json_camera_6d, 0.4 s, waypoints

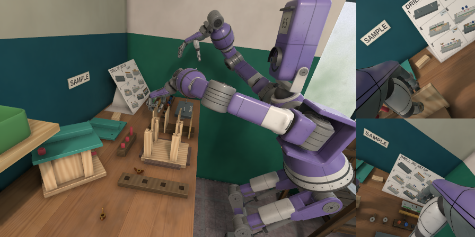R 61 -336 1013, -11 89 45, -92 -26 29, 96, tips 15 -12 123, 21 106 124, 4 106 125, -13 107 122. L -117 -47 962, -17 87 46, 98 21 -4, 15, tips 15 -32 124, 24 -62 125, 6 -61 126, -10 -40 66. Base. Camera 516, 11 -89 -45
{"right": {"position": [0.061, -0.336, 1.013], "rotation": [-0.377, 0.380, -0.845, -0.920, -0.261, 0.293], "gripper": 0.096, "thumb": [0.015, -0.012, 0.123], "index": [0.021, 0.106, 0.124], "middle": [0.004, 0.106, 0.125], "ring": [-0.013, 0.107, 0.122]}, "left": {"position": [-0.117, -0.047, 0.962], "rotation": [0.127, -0.439, 0.889, 0.977, 0.210, -0.036], "gripper": 0.015, "thumb": [0.015, -0.032, 0.124], "index": [0.024, -0.062, 0.125], "middle": [0.006, -0.061, 0.126], "ring": [-0.010, -0.040, 0.066]}, "base": [0.000, 0.000, 0.000]}

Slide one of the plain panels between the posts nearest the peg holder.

{"right": {"position": [0.061, -0.336, 1.013], "rotation": [-0.377, 0.380, -0.845, -0.920, -0.261, 0.293], "gripper": 0.096, "thumb": [0.015, -0.012, 0.123], "index": [0.021, 0.106, 0.124], "middle": [0.004, 0.106, 0.125], "ring": [-0.013, 0.107, 0.122]}, "left": {"position": [-0.117, -0.044, 0.963], "rotation": [0.127, -0.440, 0.889, 0.977, 0.210, -0.036], "gripper": 0.001, "thumb": [0.015, -0.038, 0.124], "index": [0.024, -0.054, 0.125], "middle": [0.006, -0.052, 0.126], "ring": [-0.010, -0.040, 0.066]}, "base": [0.000, 0.000, 0.000]}
